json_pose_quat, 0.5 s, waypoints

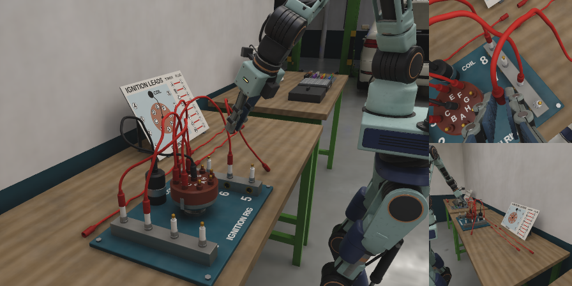R 399 355 1059, 46 -19 -87, -38 -93 0, 14. Base. Camera 93 1140 1328, 39 -85 -36, -91 -42 0
{"arm": {"position": [0.399, 0.355, 1.059], "rotation": [0.051, 0.948, -0.185, 0.254], "gripper": 0.014}, "base": [0.000, 0.000, 0.000]}

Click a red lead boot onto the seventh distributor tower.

{"arm": {"position": [0.456, 0.405, 0.994], "rotation": [0.026, 0.922, -0.070, 0.379], "gripper": 0.000}}
